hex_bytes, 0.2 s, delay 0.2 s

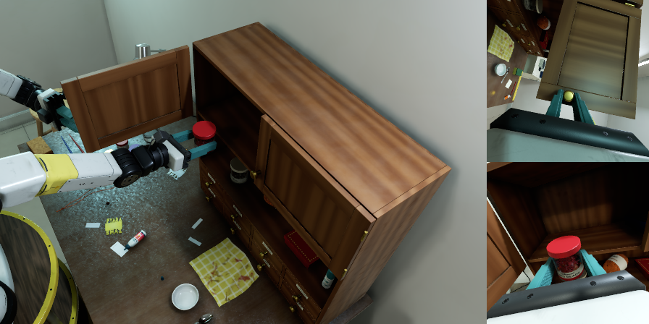R -74 794 785, 71 25 66, 68 0 -73, 59. L -409 767 788, 82 -1 -57, 0 -100 1, 24. Camera 1989, 4 75 66, 100 -5 0

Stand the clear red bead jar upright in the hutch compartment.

81A80D7FB800800800825800800800800800800FEE
